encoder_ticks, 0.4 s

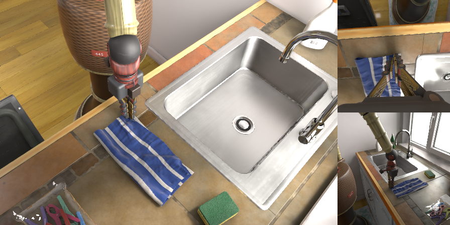R joints -18 15 42 97 0 26 -29, 500 151 196, 0 0 -100, -73 69 0, 2. Torso joints 351. Camera 1060 248 1006, -58 4 -81, -6 99 9
1846,2214,2526,3149,2050,2348,1717,2,351

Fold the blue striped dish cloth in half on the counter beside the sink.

1849,2216,2525,3146,2048,2349,1716,0,351
